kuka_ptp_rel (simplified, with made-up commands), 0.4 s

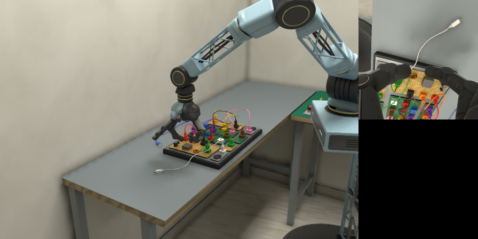R joints -51 47 -53 107 45 51 -13, 684 134 123, 0 -4 -100, 98 -18 1, 23, tips 0 -24 158, 30 125 157, 0 22 160, -30 124 158. Torso joints 499. Base. Camera 443 1474 739, 18 -92 -36, -98 -19 -3

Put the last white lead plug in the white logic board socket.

PTP_REL {A1 2.52, A2 12.22, A3 -1.36, A4 -12.42, A5 9.88, A6 6.34, A7 32.33}
GRIP(23.0)
